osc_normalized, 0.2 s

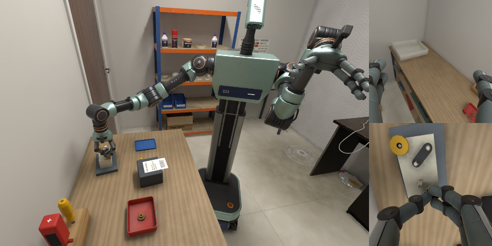R 487 -630 99, 0 0 -100, -48 88 0, 0, tips 0 -7 145, 12 5 145, -12 7 145. L 634 118 607, 92 -24 -31, -21 -97 12, 126, tips 0 75 145, 12 -74 147, -12 -74 147. Base. Camera 1101 -140 724, -84 -14 -52, -19 98 5

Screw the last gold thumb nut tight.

[-0.011, -0.001, -0.004, -0.002, -0.001, -0.679, 1.00, 0.000, 0.000, 0.000, 0.000, 0.008, 0.006, 0.000, 0.000, 0.000, -0.002, 0.002, 0.001, 0.000, 0.000, 0.000, -1.00, 0.000, 0.000, 0.000, 0.000, 0.000, 0.000, 0.000, 0.000, 0.000, 0.000, 0.000, 0.000]
